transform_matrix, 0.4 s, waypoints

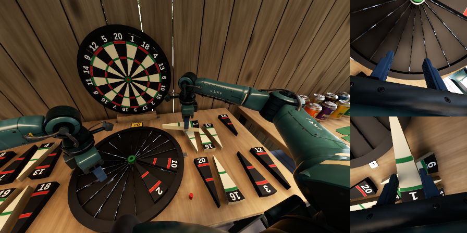R 511 -232 912, 3 -3 -100, 95 -32 3, 42. L 399 138 896, 0 0 -100, -89 -45 0, 57. Base. Camera 112 -30 1273, 76 -28 -59, -34 -94 0
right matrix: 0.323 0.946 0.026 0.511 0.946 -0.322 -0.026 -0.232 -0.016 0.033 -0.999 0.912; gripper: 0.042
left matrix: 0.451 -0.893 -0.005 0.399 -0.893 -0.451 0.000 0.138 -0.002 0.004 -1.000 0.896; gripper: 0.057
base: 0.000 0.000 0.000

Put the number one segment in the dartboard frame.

right matrix: -0.312 0.949 0.047 0.546 0.949 0.314 -0.032 -0.135 -0.045 0.034 -0.998 0.912; gripper: 0.036
left matrix: 0.781 -0.625 -0.008 0.402 -0.625 -0.781 0.006 0.238 -0.010 0.000 -1.000 0.895
